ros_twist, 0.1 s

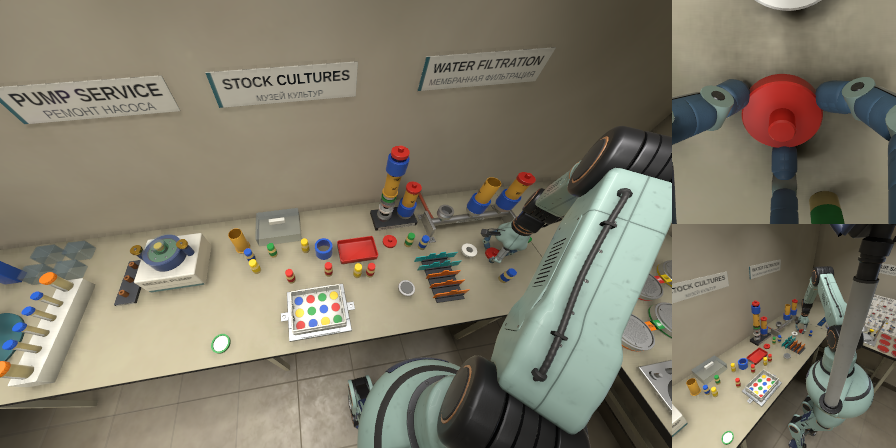R 374 -404 14, 0 0 -100, 74 -67 0, 45, tips 0 -32 146, 26 15 146, -26 15 146. Base. Head -9 54. Camera 42 199 770, 58 -9 -81, -15 -99 0

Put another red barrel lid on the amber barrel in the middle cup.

twist: {linear: {x: 0.001, y: 0.000, z: 0.041}, angular: {x: 0.00, y: 0.00, z: 0.00}}
gripper: {position: 0.030}
thumb: {thumb_x: 0.000, thumb_y: 0.000, thumb_z: 0.000}
index: {index_x: 0.000, index_y: 0.000, index_z: 0.000}
middle: {middle_x: 0.000, middle_y: 0.000, middle_z: 0.000}
cmd_vel: {linear: {x: 0.000, y: 0.000}, angular: {z: 0.00}}
head: {pan: 0.00, tilt: 0.00}
